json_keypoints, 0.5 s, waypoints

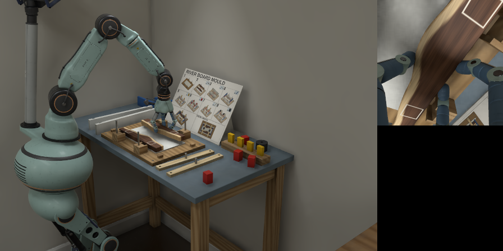R 402 -159 58, 1 6 -100, 100 -2 0, 53, tips 0 -44 147, 22 20 144, -23 20 144. Base. Camera -924 -1851 931, 61 70 -37, 75 -66 0
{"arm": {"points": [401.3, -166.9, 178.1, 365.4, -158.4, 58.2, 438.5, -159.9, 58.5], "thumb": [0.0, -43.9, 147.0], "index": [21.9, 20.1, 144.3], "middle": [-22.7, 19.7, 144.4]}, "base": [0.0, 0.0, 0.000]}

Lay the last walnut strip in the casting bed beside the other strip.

{"arm": {"points": [397.7, -168.1, 164.0, 369.1, -158.3, 43.4, 433.6, -158.3, 45.4], "thumb": [0.0, -30.1, 143.9], "index": [24.0, 10.5, 143.6], "middle": [-24.7, 10.8, 143.6]}, "base": [0.0, -0.2, 0.000]}
